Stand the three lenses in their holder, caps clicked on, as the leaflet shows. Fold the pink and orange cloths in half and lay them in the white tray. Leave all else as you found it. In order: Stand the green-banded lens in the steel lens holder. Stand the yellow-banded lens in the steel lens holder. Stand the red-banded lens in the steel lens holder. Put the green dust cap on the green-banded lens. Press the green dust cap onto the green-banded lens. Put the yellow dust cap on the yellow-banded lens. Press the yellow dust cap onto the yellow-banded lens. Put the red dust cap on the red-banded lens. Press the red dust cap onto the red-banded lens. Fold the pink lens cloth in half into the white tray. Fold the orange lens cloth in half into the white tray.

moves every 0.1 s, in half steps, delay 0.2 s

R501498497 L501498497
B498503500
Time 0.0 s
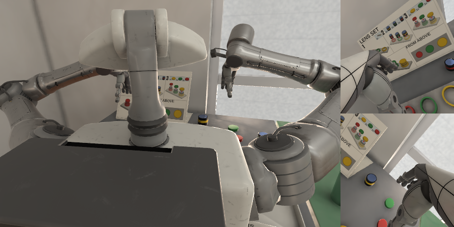C523 R558561448500600500515500599104t509490633i525612635m507613635r489613631e626541378 L447567458500600500485500401104t509510633i525388635m506387635r489387631e365552407

B493511500
B486521500
B479531500
B474540500
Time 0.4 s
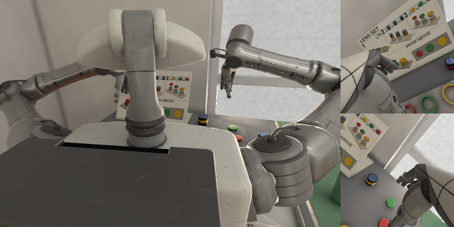C523 R556561447499600499515501599104t509490633i525612635m507613635r489613631e624541377 L445567457499600499485499401104t509510633i525388635m506387635r489387631e363552407

B470547500
B466552500
B464555500
B465554500
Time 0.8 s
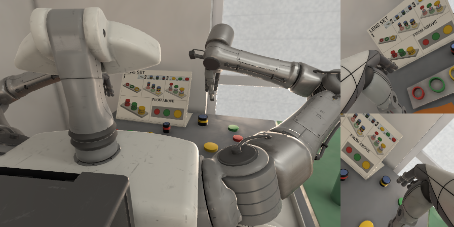C523 R535560438500600500515500599104t509490633i525612635m507613635r489613631e606541369 L425567448500600500485500401104t509510633i525388635m506387635r489387631e346552398

B467552500
B469548500
B473541500
B478532500
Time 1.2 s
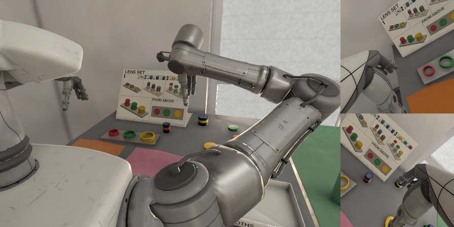C523 R510560426500600500515500599104t509490633i525612635m507613635r489613631e581541358 L400567436500600500485500401104t509510633i525388635m506387635r489387631e321552387

B485523500
B492513500
hold
hold
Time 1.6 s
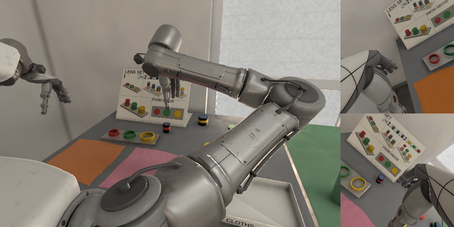C523 R496560420500600500515500599104t509490633i525612635m507613635r489613631e566542350 L386567430500600500485500401104t509510633i525388635m506387635r489387631e306553380

hold
R497496495
hold
hold
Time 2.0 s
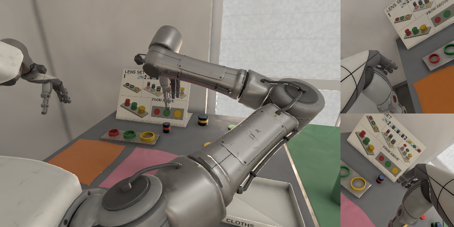C523 R497561420500600500515500599104t509490633i525612635m507613635r489613631e565541350 L387567430500600500485500401104t509510633i525388635m506387635r489387631e304553380

hold
hold
hold
hold
